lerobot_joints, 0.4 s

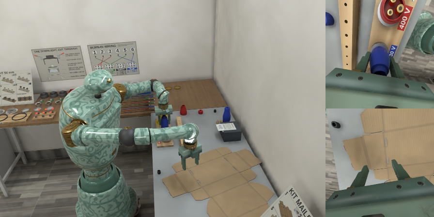R joints 113 5 -109 37 -103 105 -140, 682 -117 110, 0 0 -100, 68 73 0, 66. L joints 78 65 -60 131 131 -127 -139, 408 275 80, 0 0 -100, -92 -39 0, 51. Torso joints 210. Base. Camera 941 -1133 1045, -31 81 -49, 94 32 -6
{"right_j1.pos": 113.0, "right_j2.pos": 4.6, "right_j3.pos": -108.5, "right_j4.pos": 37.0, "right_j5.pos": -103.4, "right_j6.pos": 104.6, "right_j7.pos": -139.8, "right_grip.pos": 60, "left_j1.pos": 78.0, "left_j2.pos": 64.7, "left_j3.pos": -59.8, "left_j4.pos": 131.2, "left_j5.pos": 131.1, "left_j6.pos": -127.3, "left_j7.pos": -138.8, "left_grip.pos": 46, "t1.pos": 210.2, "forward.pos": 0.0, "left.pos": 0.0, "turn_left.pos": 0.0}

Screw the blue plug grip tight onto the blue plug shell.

{"right_j1.pos": 113.0, "right_j2.pos": 4.6, "right_j3.pos": -108.5, "right_j4.pos": 37.0, "right_j5.pos": -103.4, "right_j6.pos": 104.6, "right_j7.pos": -139.7, "right_grip.pos": 60, "left_j1.pos": 78.2, "left_j2.pos": 64.6, "left_j3.pos": -60.1, "left_j4.pos": 130.8, "left_j5.pos": 131.6, "left_j6.pos": -127.4, "left_j7.pos": -138.8, "left_grip.pos": 60, "t1.pos": 210.2, "forward.pos": -0.1, "left.pos": 0.0, "turn_left.pos": 0.0}
